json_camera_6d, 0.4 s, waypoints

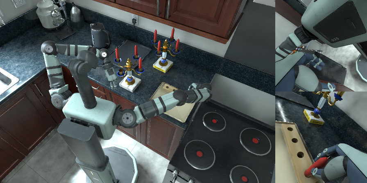R 390 5 1426, -25 59 77, 7 -78 62, 13, tips 13 26 104, 20 51 105, 6 53 105, -8 34 53. L -166 -43 1235, 2 62 78, -47 -69 56, 44, tips 13 -11 105, 20 -68 105, 5 -67 105, -8 -34 55. Base. Camera 1212, -1 -62 -78
{"right": {"position": [0.390, 0.005, 1.426], "rotation": [-0.967, -0.204, -0.151, 0.067, -0.779, 0.624], "gripper": 0.013, "thumb": [0.013, 0.026, 0.104], "index": [0.020, 0.051, 0.105], "middle": [0.006, 0.053, 0.105], "ring": [-0.008, 0.034, 0.053]}, "left": {"position": [-0.166, -0.043, 1.235], "rotation": [-0.883, 0.379, -0.278, -0.470, -0.686, 0.555], "gripper": 0.044, "thumb": [0.013, -0.011, 0.105], "index": [0.020, -0.068, 0.105], "middle": [0.005, -0.067, 0.105], "ring": [-0.008, -0.034, 0.055]}, "base": [0.000, 0.000, 0.000]}

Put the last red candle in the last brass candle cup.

{"right": {"position": [0.381, -0.015, 1.401], "rotation": [-0.968, -0.192, -0.163, 0.049, -0.779, 0.625], "gripper": 0.000, "thumb": [0.014, 0.042, 0.100], "index": [0.018, 0.042, 0.103], "middle": [0.005, 0.044, 0.102], "ring": [-0.008, 0.034, 0.050]}, "left": {"position": [-0.166, -0.043, 1.234], "rotation": [-0.883, 0.380, -0.277, -0.470, -0.686, 0.555], "gripper": 0.045, "thumb": [0.012, -0.010, 0.105], "index": [0.019, -0.068, 0.105], "middle": [0.005, -0.068, 0.105], "ring": [-0.008, -0.034, 0.055]}, "base": [0.000, 0.000, 0.000]}
